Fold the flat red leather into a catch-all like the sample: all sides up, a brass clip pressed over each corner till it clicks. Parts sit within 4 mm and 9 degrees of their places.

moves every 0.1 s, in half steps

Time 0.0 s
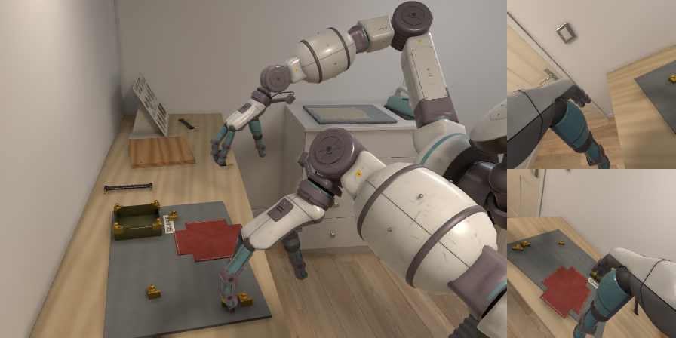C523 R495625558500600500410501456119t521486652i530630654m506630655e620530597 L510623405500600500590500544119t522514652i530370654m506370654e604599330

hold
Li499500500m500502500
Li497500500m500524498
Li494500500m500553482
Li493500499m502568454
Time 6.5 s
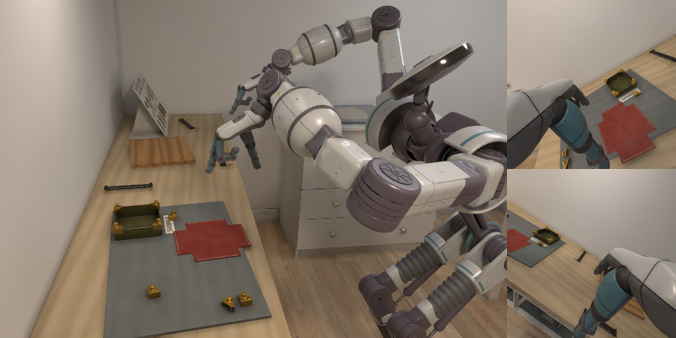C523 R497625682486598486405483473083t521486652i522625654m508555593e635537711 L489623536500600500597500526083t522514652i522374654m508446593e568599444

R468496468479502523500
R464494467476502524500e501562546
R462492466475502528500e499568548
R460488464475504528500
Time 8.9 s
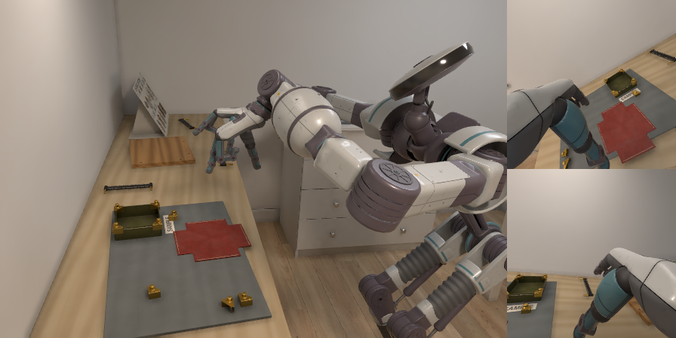C523 R468638623456585471411461522083t521486652i522625654m508555593e580621731 L489623536500600500597500526083t522514652i522374654m508446593e568599444

R529540450529490473500
R532534453528488475500e442510471
R532528459526486476500
R533522466525486478500
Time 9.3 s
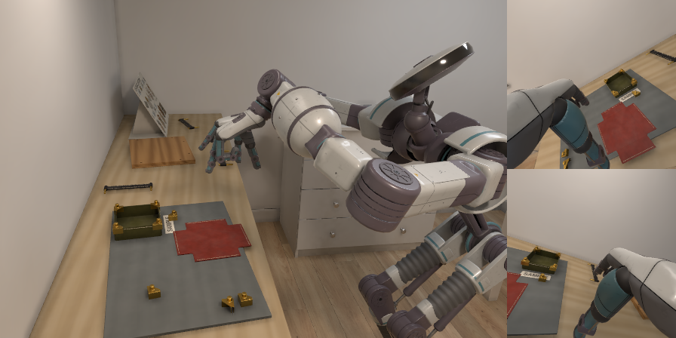C523 R476645615473595485404473507083t521486652i522625654m508555593e569623724 L489623536500600500597500526083t522514652i522374654m508446593e568599444

R532518470522488481500
R528514475519488485500
R523510479514490487500
R516506486511492491500
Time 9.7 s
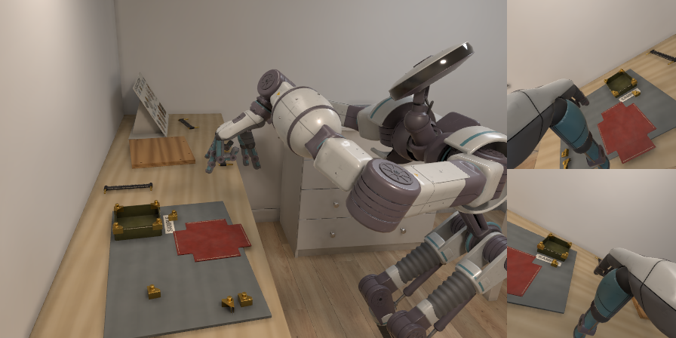C523 R481648611482598495402482497083t521486652i522625654m508555593e562624719 L489623536500600500597500526083t522514652i522374654m508446593e568599444

R511504491508494494500
R507502496
hold
R500500500501500498500
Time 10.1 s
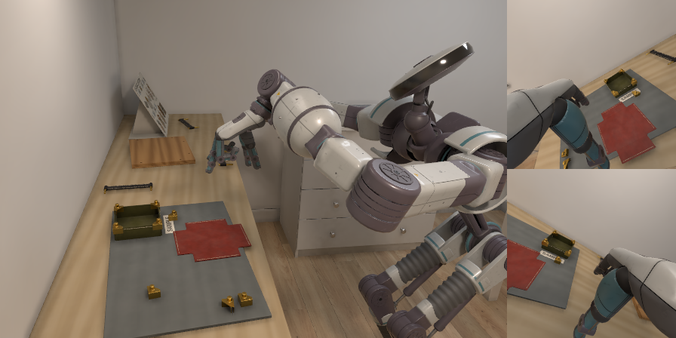C523 R483648610485599498401484494083t521486652i522625654m508555593e560625718 L489623536500600500597500526083t522514652i522374654m508446593e568599444

hold
hold
R503506488t500502501i499497501e495494496 L492512498500502500500t500498501i499503501
R507512475t500506501i499493500 L482524497501506498500t500494501i499507500
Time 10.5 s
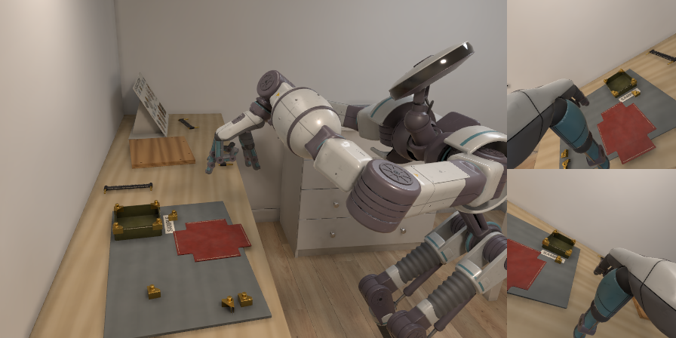C523 R483649609485599498401485494082t521487652i522623655m508555593e559624718 L488624536500600500597500525082t522513652i522376655m508446593e568599444

R510520459t500509501i500490500 L470538496501508496500t500491501i500509500
R510528449t500511501i500490500 L462548493501510496500t500489501i500510500
R510532445t500511501i500491500 L457554492501512496500t500489501i500509500
R513530441i500490500 L457556492501512496500i500511500
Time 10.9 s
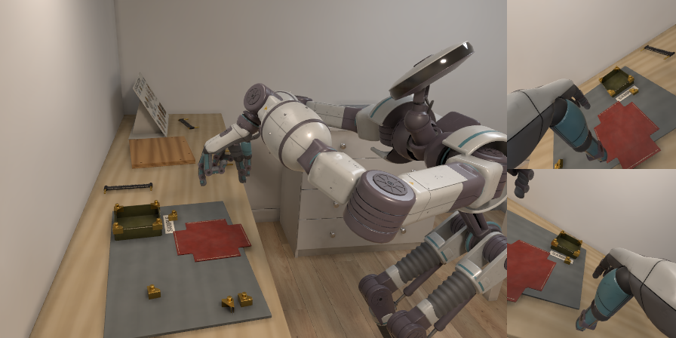C523 R486654599485599498401485494062t522500654i521611655m508555593e553627712 L481634535504600500598496518062t522500654i521389655m508446593e567605444

R515530440t500504499i500489496 L457556492501514496500t500496498i500511496
R516530438498498499500t500506499i501490491e458518459 L456554494501514496500t500494499i501510491e495530503
R513532439t500509500i502491486e458516457 L456554494503512497500t500491500i502509486e497528503
R513532439t500509499i503492484 L456556494503512497500t500491499i503509484e495530505
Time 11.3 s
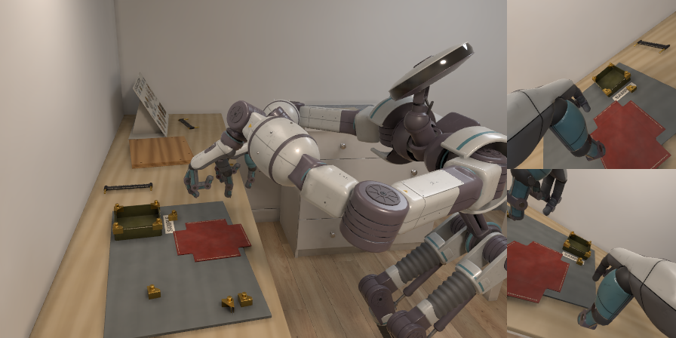C523 R489660588486599497401485494049t522507653i523598646m508555593e544631703 L473644533507600501599493510049t522494653i523402646m508446593e565611445

R515530440t500509494i502491489 L456556494501512496500t500490493i502509489e494530507
R515532440t501510487i501491495 L456556494501512496500t502489485i502509494
R513532441t502511482i501490499 L458556494501512496500t502489481i501510499
R513532441t502510485i502490500 L457558492501514496500t501491486i501510500
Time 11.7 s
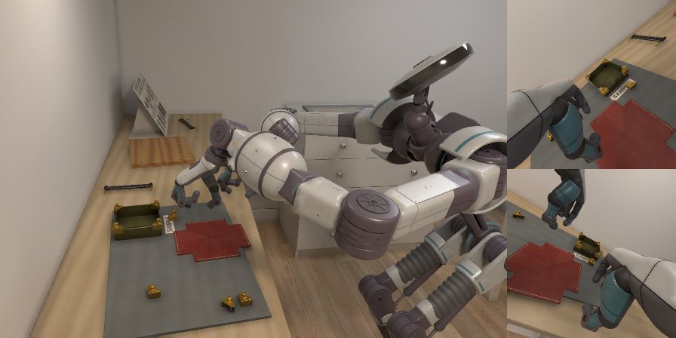C523 R492666576486599497401485493030t523520642i525586636m508555593e536636693 L464655532511599501599489501029t524479640i525414635m508446593e563618448

R515532440t501509491i501494499e465522446 L457556492501514496500t500491493i500505500
R515532440t500510497i500496500e468520445 L459556492501512496500t500490498i501504500
R515534442t500508499i500498500e470522446 L458556494499512498500i500502500
R514534444t500506500e474526447 L460558495499512498500t500494500
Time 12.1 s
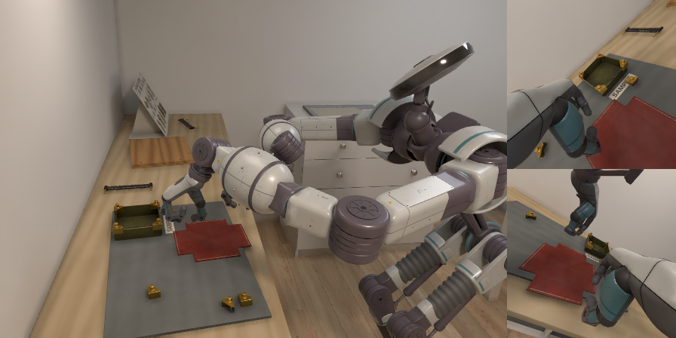C523 R496674562486599497401485493014t524532633i526579636m508555593e530641682 L455668530514599499598486490014t524467633i526421635m508446593e560623452

R513534446t500502500e475524449 L462554495501512498500t500498500
R509528453t500502500 L467546493501510498500t500498500
R509524463t500503500 L474538495501508498500t500497500
R508516473498498499500t500501499i500498499 L482526499501506498500t500500499i500502499
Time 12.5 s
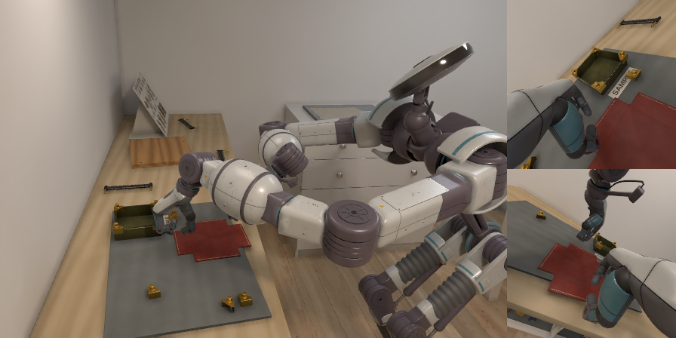C523 R498679553486599497401486493011t524536634i526579635m508555593e526646672 L448677529517599499597483484010t524464633i526421635m508446593e558628456

R504510487t501504498i501494498m500500497 L490512499t501495498i501506498m500500497
Rt500502500i499500500m500499500 Lt500498500i500501500m501500500
R500500500t500503499i500498499m500500499 Lt500497499i500502499m500500499
Rt500500501i500503501m500500502 Lt500500501i500497501m500500502
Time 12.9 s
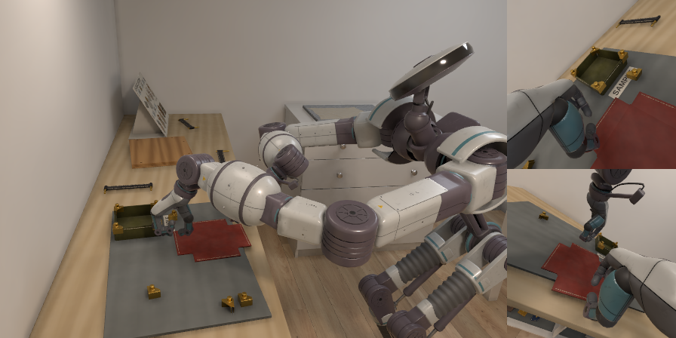C523 R498680552486599497401486493006t524538633i526576634m508554592e525647671 L448678529517599499597483483006t524461632i526424634m509446592e557629457

R500502500 L502504501
R499522502i500502501 L504524501499500502500t500501501
R499540502502500499500 L508542502e506516493
R499544502 L508546500e506516493
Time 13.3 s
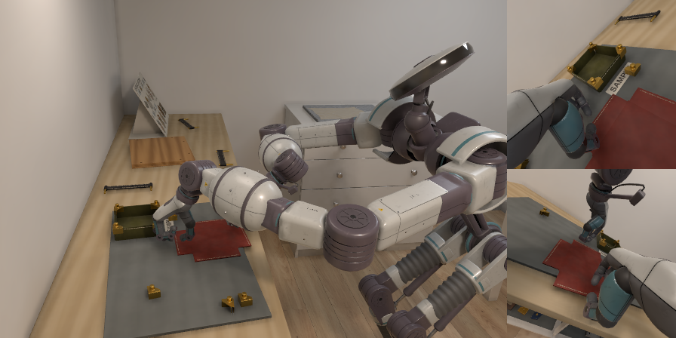C523 R498685553487599497401486493008t524538633i527578635m508554593e526649671 L449684529516599498597484483008t524462633i527422635m508446593e558631457

R498532499 L504530501
R498520499 L504520499
R496510499 L506510502
R492504498 L508504502
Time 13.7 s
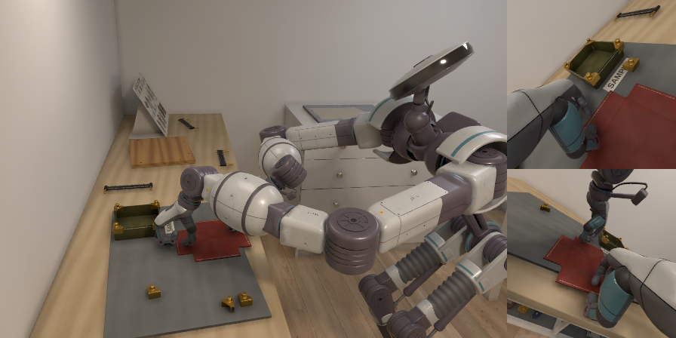C523 R497689552487599498401486493008t524538633i527578635m508554593e527651671 L450687529516599498597484483008t524462633i527421635m508446593e559633456

R490502497 L510504503i499500500
R490502497i499501501 L510504503
R492500498i499502501 L508502502
R494494498 L508496502
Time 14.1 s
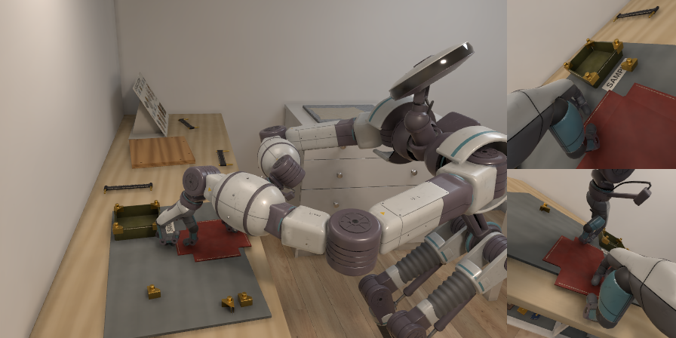C523 R496689552487599497401486492010t524536634i526578635m508554593e527651671 L451687529515599499597485483010t524462633i526418636m508446593e559633455

R496486501e496490499 L506490502i500504500
R494480500t501503499e494484498 L506482502i501505499
R492476500t501504498e493484494 L509478505i501506498
R488474497t501505498i500499500e493486494 L513476506500504500500i501507497
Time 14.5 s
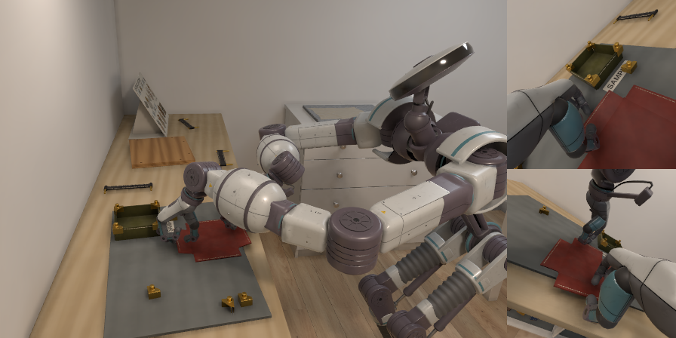C523 R495685552487599498401487492013t523534635i526579636m508554593e526649670 L452683529516599498597484483011t524462633i525417637m508446593e560632454

R483474495t501506497e493486494 L517476507500506500500i501508497
R474476495t501507497 L525476507501510498500i501509496
R469480493t502508497 L531482509501510498500i502509496
R465488492t502507498 L533492507501510498500i501508497
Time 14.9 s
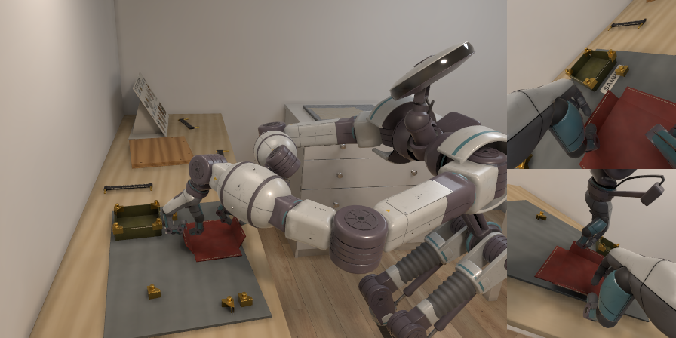C523 R491680551487599497401486492007t524538632i526579636m508554593e525646669 L456678531515599498596485478007t524462633i527423633m508446593e561630452

R462494493t502506499 L533500507501510498500
R465502492t501503500 L532506505501510498500i500502501
R469506493 L532510505498510499500i499499502
R473514492t500500501 L530518504498508499500i499497503e511502484
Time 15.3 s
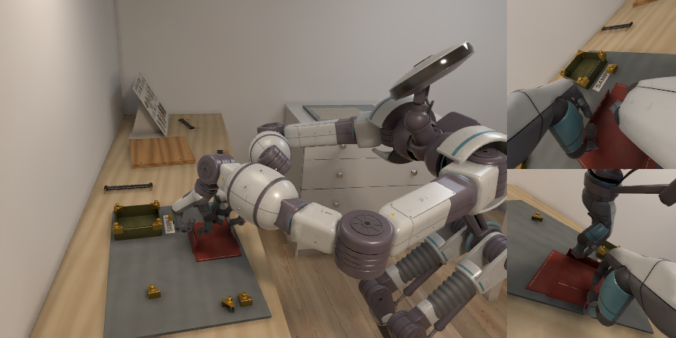C523 R484680549487599498401487493004t525542632i526579636m508554593e524646667 L462678532515599497595485471005t524462633i527428632m508446593e563631449

R475518493t500499501e497502495 L524524503501508498500i499495504
R479524494t500498501e499504496 L518530503501508498500i498494504
R482526497e502506501 L512528501501508498500i499496503
R490530499t499497501 L510530503i499496502
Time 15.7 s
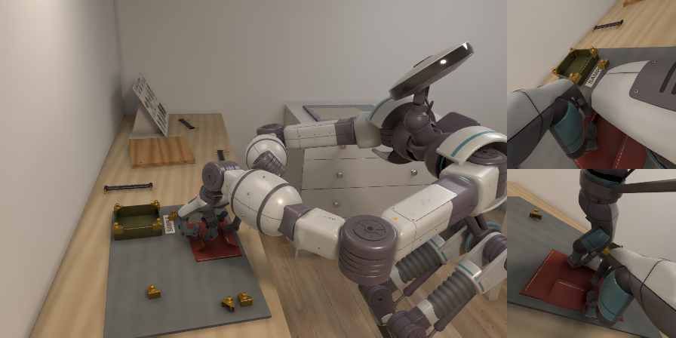C523 R481685548487599498401487493005t525540633i526579636m508554593e524647666 L466683533515599496593484467008t524462633i526423636m508446593e565632447

R494528500 L508528502
R496504499t499497501 L506504502
R498476499 L502476501i499498501
R508460502t500498501 L492462498
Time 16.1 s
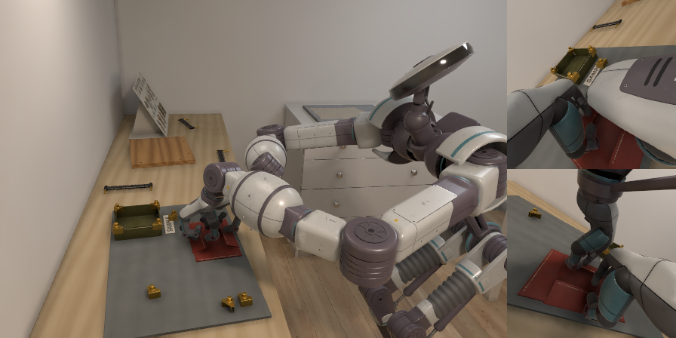C523 R480684548487599498401487493008t524538633i526579636m508554593e524648666 L467683533516599496593484467009t524462633i526420637m508446593e566633446

R521454506e495478503 L478454496
R537452510t500499500e498476508 L465452492i500500499
R543452510t500500499e498476508 L457452490i500501499
R531468507 L469466491
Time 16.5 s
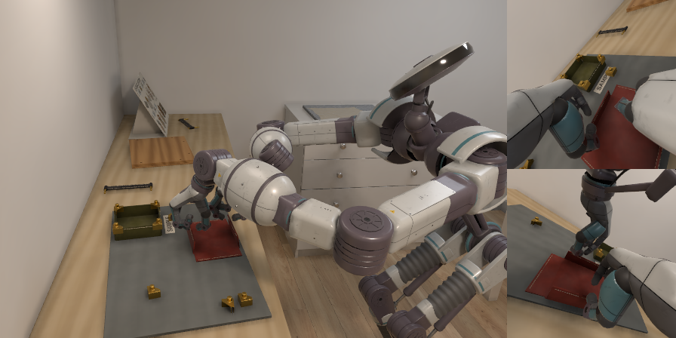C523 R487675550486599497401486493009t524537633i526579636m508554593e523643667 L460673531516599496593484466009t524462633i526420636m508446593e563628449

Rt500501500 L488488499
hold
hold
hold
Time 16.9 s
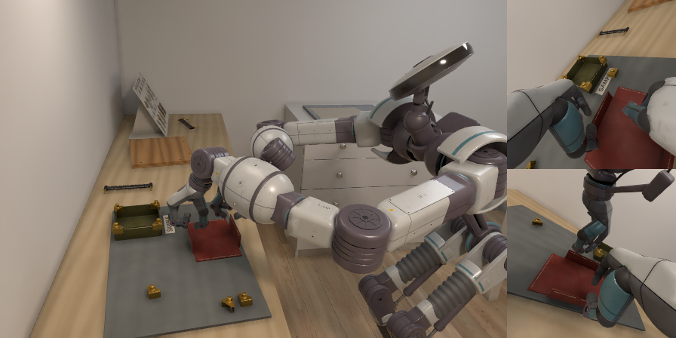C523 R488674550487599498401486493008t524538633i526579636m508554593e523643667 L459673531516599496593484466009t524462633i526421636m508446593e562628450

hold
hold
hold
L510502488501508504500
L521502477504518509500
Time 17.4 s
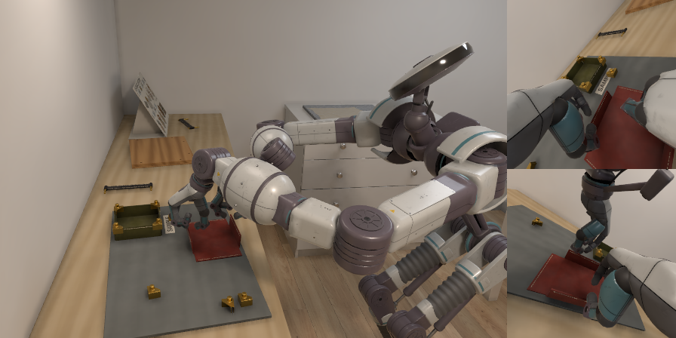C523 R487674550487599497401486493008t524538633i526579636m508554593e523643667 L460673530513599496592486463009t524462633i526421636m508446593e563628449

L536500462508528515500e552518436
R500498500500502500500 L544496454512534518500
R494494507501512498500 L550498448513538520500
R487490515500524494500 L551508446513540518500
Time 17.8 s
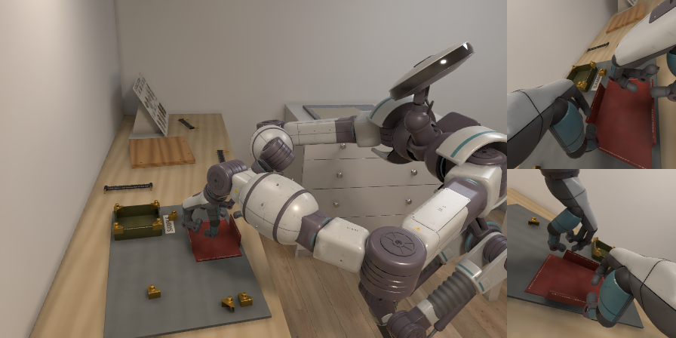C523 R487674551487599498401487498008t524538633i526579636m508554593e523643667 L469672521499600501581501442009t524462633i526421636m508446593e575633435

R478492527499536487500 L545520451516538517500
R471498537499546483500e490492478 L537528459515534513500
R467506543497552482500e488466490 L525530470512526510500
R465510544495556482500e487440496 L516524482510520507500
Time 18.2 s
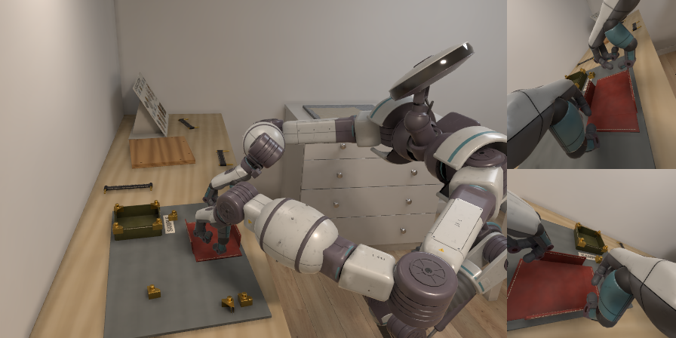C523 R482673557497600498403497525008t524538633i526579636m508554593e521640664 L475677514491599510567513427009t524462633i526421636m508446593e588641426

R466516546492556483500e489430501 L509514492
R468520547492556483500e493432504
R471520544492552485500e496440507
R474520538491546487500e498450506
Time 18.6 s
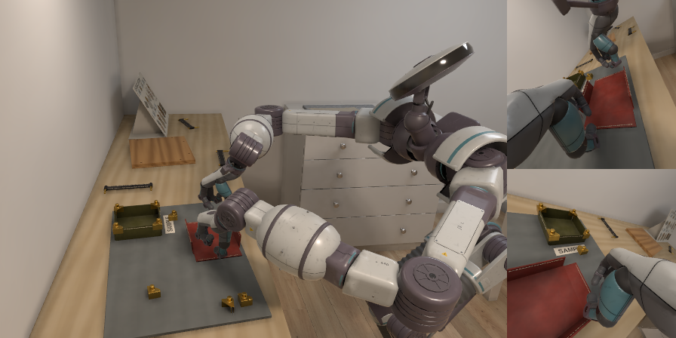C523 R475678566508599491423512563008t524538633i526579636m508554593e520627665 L476678513490599513564516425009t524462633i526421636m508446593e590644425

R480518527492536491500e500458506
R486512519493526494500e501466504
R493506510497514497500e501480504
hold
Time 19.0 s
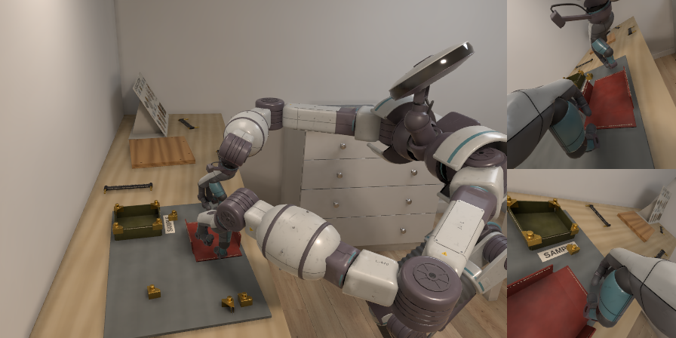C523 R473680570510599486435517574008t524538633i526579636m508554593e520621666 L476678513490599513564516425009t524462633i526421636m508446593e590644425

hold
hold
R501520496502500501500 L499522502
R500538494 L498544506501502498500e498516506
R500546494 L498550506e498516506
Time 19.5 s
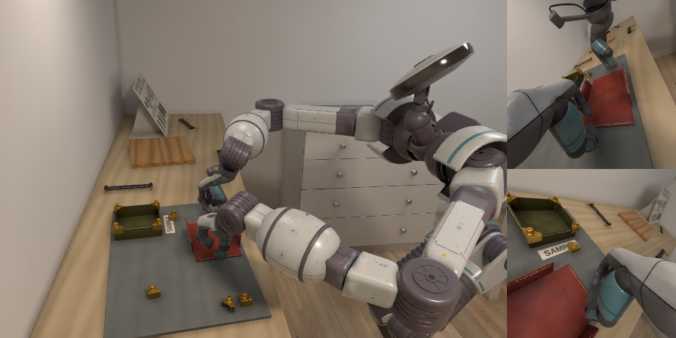C523 R473684569509599487435516574008t524538633i526579636m508554593e519622665 L476683514491599513564516424009t524462633i526421636m508446593e590645426

R497532495 L497534503500500500500
R501520498 L499518502
R503508497 L501510504
R504504493 L498504508
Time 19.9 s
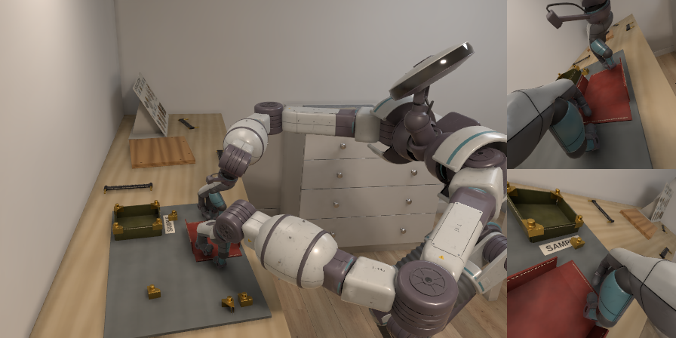C523 R473688568509599487435516574008t524538633i526578636m508554593e519625665 L475687515491599513564516424009t524462633i526421636m508446593e590647426

R503504488 L497504512
R501504490 L497504512
R500502492i500500499 L498502508
R500496492i500499499 L498496506
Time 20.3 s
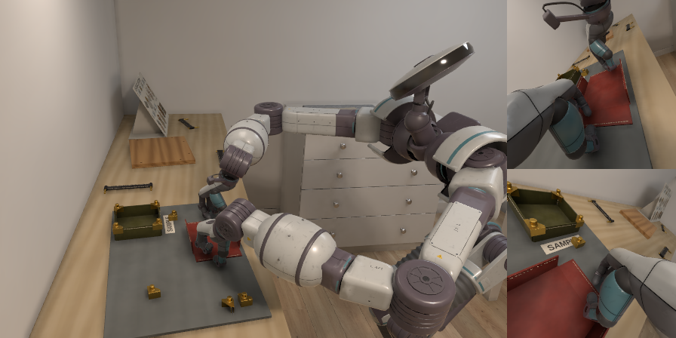C523 R474688567509599487435516574009t524538633i526580636m508554593e519625663 L475687516491599513563515424011t523464633i526421636m508446593e589647427

R500490492 L498490506t502497500
R500482492i501496499e496478493 L498482508
R503476490e496466493 L499476510t502495499
R504472487i501494498e496462493 L498472514504500501500t503494498
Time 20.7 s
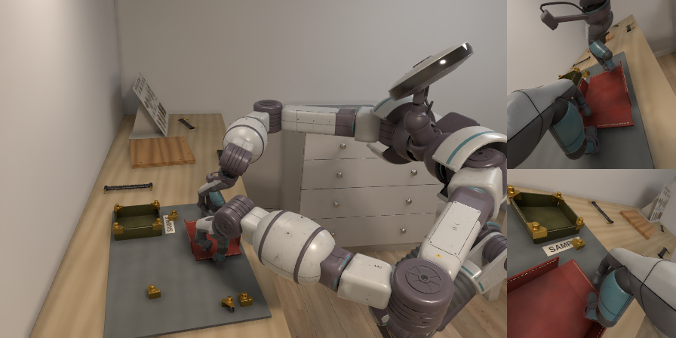C523 R473685566509599487435516575010t524538633i525583637m508554593e518621663 L475684517491599513563515424013t522467635i526421636m508446593e588646427

R507474481500498500500i501493497e494468486 L497472518505500504500t503492497
R508476473i502491497e491474479 L495474526505500504500t504491497
R509480467i502490497e490468470 L493478531505500505500t504490497
R510488463i502490497e490462468 L491486537507500506500t504490497
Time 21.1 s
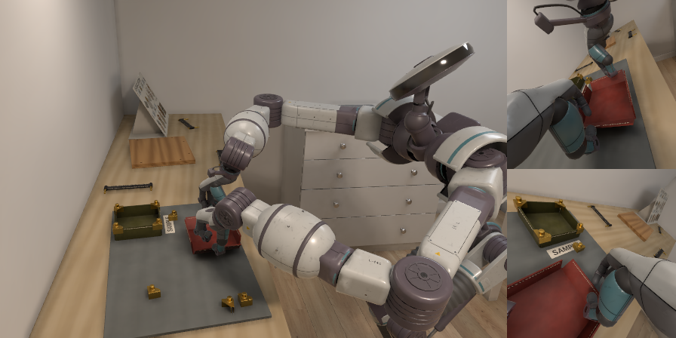C523 R474680563509599487435515575009t524538633i526581635m508554593e517615660 L474678520488598516563519425010t523463633i526421636m508446593e587645428

R511498462i501491498e490474468 L490498537507498504500
R509508463e491492473 L490506535507498504500t502497499
R507514467i500499501e491502473 L491510531507500506500t501500501
R508520471i499502502 L492516529507500506500t500502502
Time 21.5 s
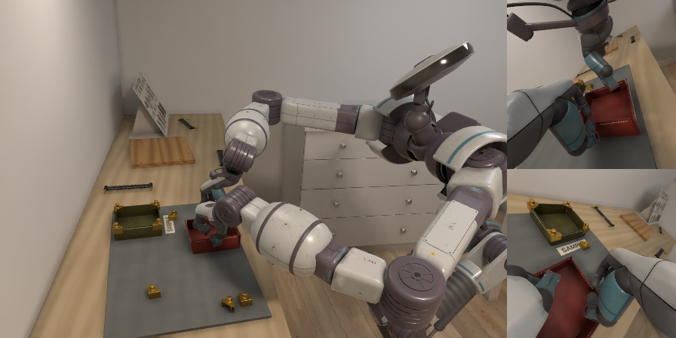C523 R476679556509599487435516574004t524538633i528571632m508554593e515611653 L472678527485597520562525426002t526456630i526421636m508446593e585647430

R507526475i499505503 L493522525507500506500t500504503
R505530481i498507504 L495528519505500505500t499506503
R504532485i498507504 L496530513505500504500t499507503
R501530490i499506503 L497530510t498506502
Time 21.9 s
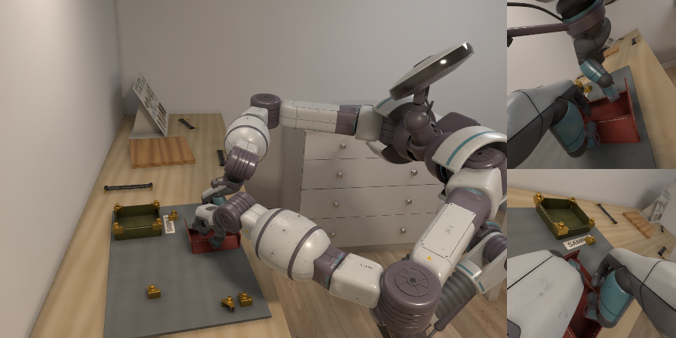C523 R478684552509599487435516574007t524538633i526576635m508554593e514614649 L471682532482595524561530427006t526460632i526421636m508446593e585651432

R502528494 L498528506
R501504496 L497504503t498504502e501496498
R501476498i499503501 L498478501
R498460506 L500460492
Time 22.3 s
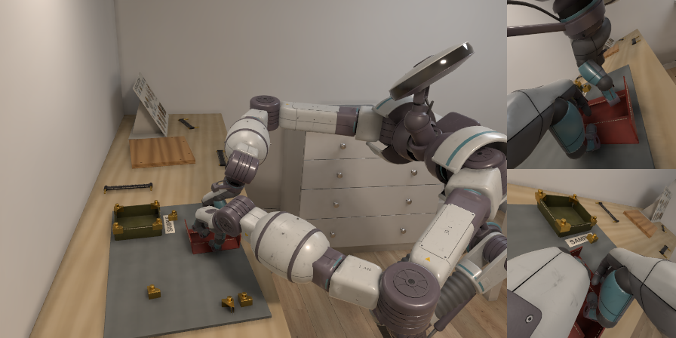C523 R478685551509599487435516574009t524538633i526580636m508554593e514615649 L470683533482595524561530427010t524464634i526421636m508446593e585651432

R495456519e507468521 L506456479
R491454537e512442530 L510452465
R490452543i500498499e515440535 L512450458t500499499
R493466531e511464526 L509466469t500498499
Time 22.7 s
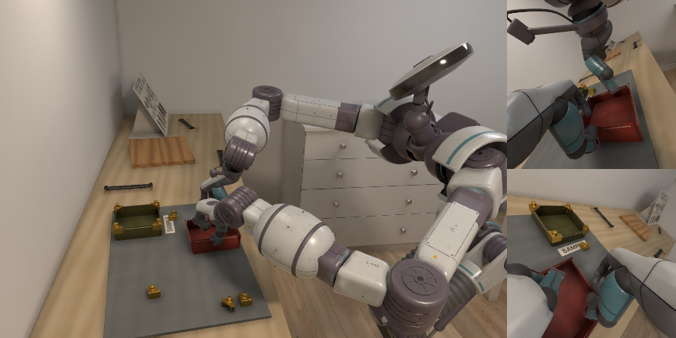C523 R476676557509599487435516574009t524538633i526581636m508554593e516606654 L472674527481595524561531427011t524465634i526421636m508446593e588647428

R496486513 L504488487500500500500
hold
hold
hold
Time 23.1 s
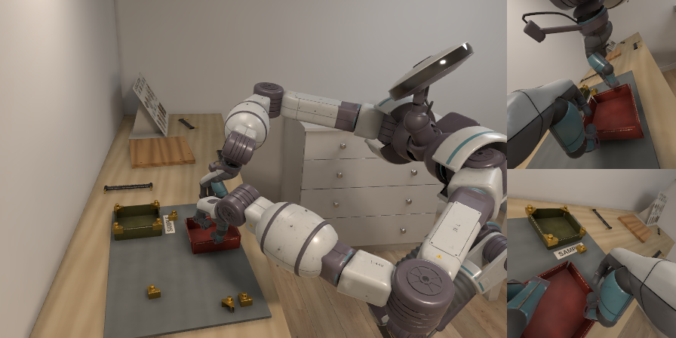C523 R476674558509599487435516574009t524538633i526580636m508554593e517604656 L472672525481595524561531427009t524463634i526421636m508446593e588647427

hold
hold
R500500500 L499500502
hold
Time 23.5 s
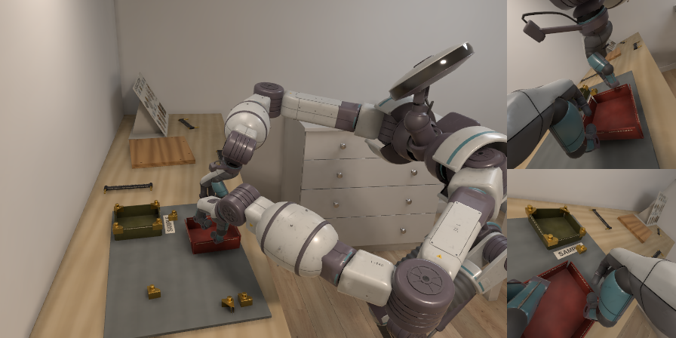C523 R476674558509599487435516574009t524538633i526580636m508554593e517604655 L472672525481595524561531427009t524463634i526421636m508446593e588647427

hold
hold
R492500506t500497500i500502500 L506500479498500499500t500503500i500498500
R480502513501502502500 L513502454495500496500
R467502522505502504500 L521502427491498493500e534482470
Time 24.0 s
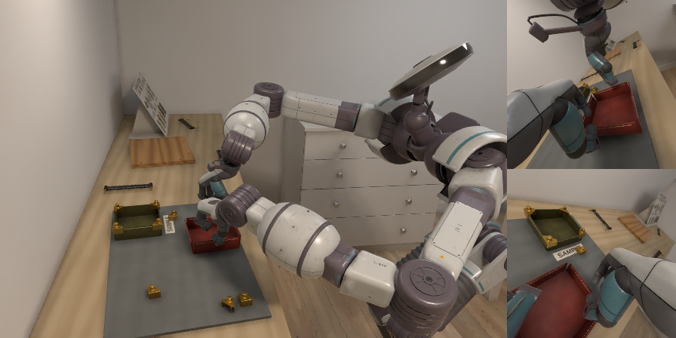C523 R474674560509599487435515574011t524536633i526581636m508554593e517604656 L474672521482596523561529427012t524465633i526419636m508446593e590646426

R459502526505502504500 L525502412490498491500e539478465
R452500530505504505500 L529500398490500491500e544476463
R449502531507504506500 L531502392488500490500e545478465
R448500531507504506500 L529500390488500490500e542476468
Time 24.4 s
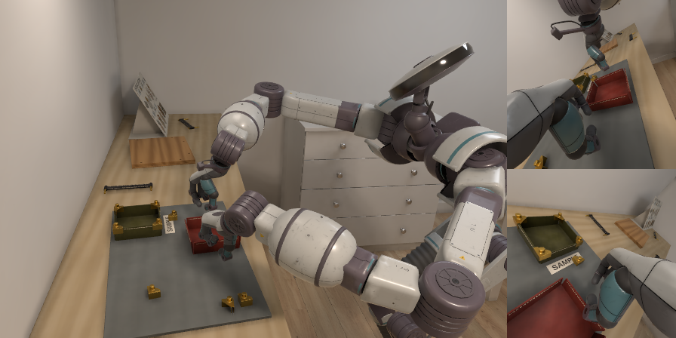C523 R465674565506599491436510576012t524535633i526582636m508554593e517604657 L480673501488598516563520425013t524465634i526419636m508446593e600642418

R449502531507504506500 L529502392487500488500e539476472
R449504533507504506500 L529504392487500488500e539480474
R449506531507502506500 L530504394487500488500e538482477
R454506529505502505500 L529508400489500488500e535486481
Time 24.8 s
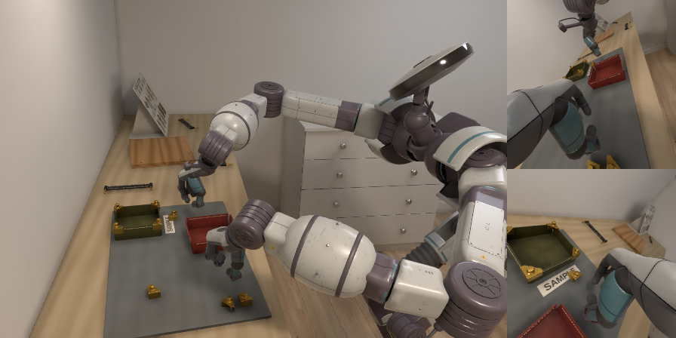C523 R454675572502600495438505578012t524535633i526582636m508554593e517604656 L487673479495600507565509424013t524466634i526419636m508446593e608638413

R459508526505502505500 L525508412490500491500e530486484
R467508520505502504500 L520510431491500493500e522492488
R475508514503502503500 L512506449493500494500e515492492
R488504507 L507506475
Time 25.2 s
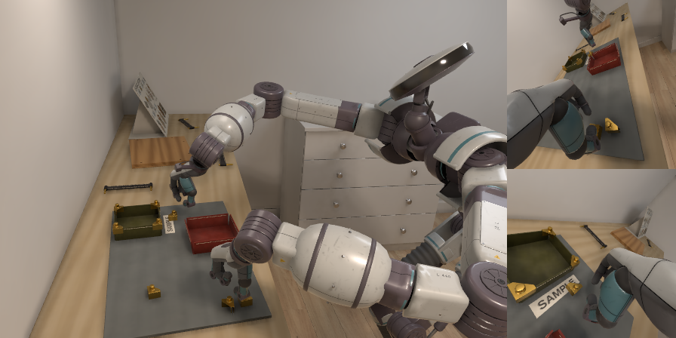C523 R447676576500600498439501579012t524535633i526582636m508554593e517604656 L492675465500600503565502424013t524466634i526419636m508446593e613636410

hold
L500500500
hold
hold
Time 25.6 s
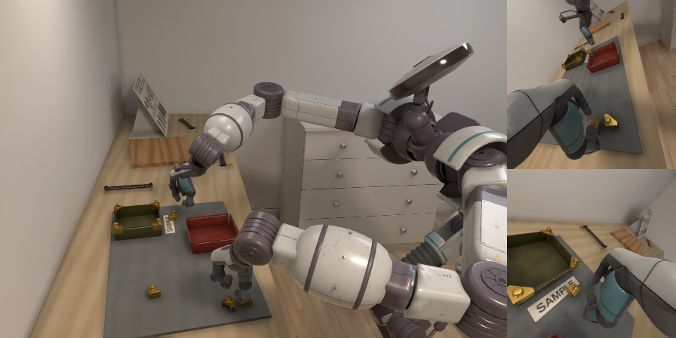C523 R446677576499600498439501579012t524535633i526582636m508554593e517605656 L492675462501600501565500424013t524466634i526419636m508446593e613636410

hold
R498502499
L498500499
hold
hold
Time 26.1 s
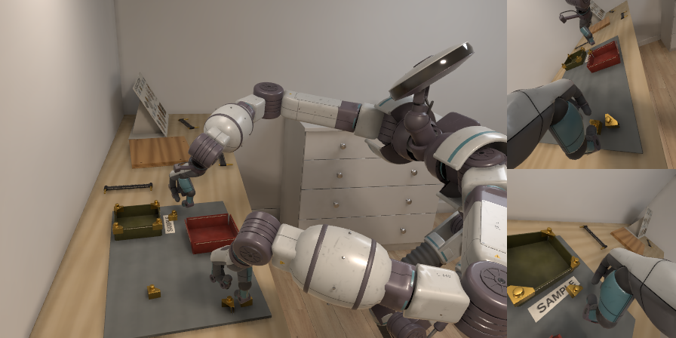C523 R446677576499600498439501579012t524535633i526582636m508554593e517605656 L492676462501600501565500424013t524466634i526419636m508446593e613636410

hold
R488506490 L514506510
R476514483 L526514520
R471520479 L531520521498498499500
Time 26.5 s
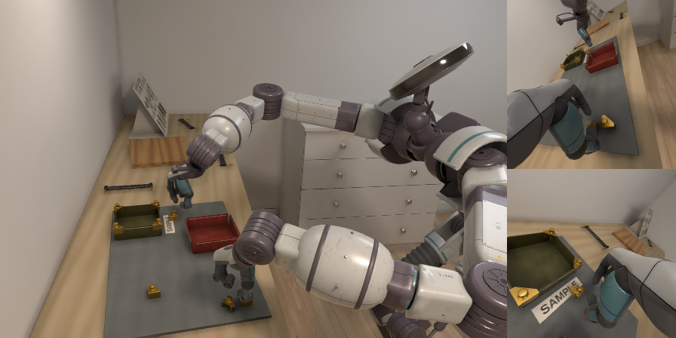C523 R444678574499600498439501579012t524535633i526582636m508554593e516606653 L494677464501600501565500424013t524466634i526419636m508446593e615636410

R476520483502500501500 L528520518
R483518487 L519518514
R489516495 L512516510
R497512497 L505512505
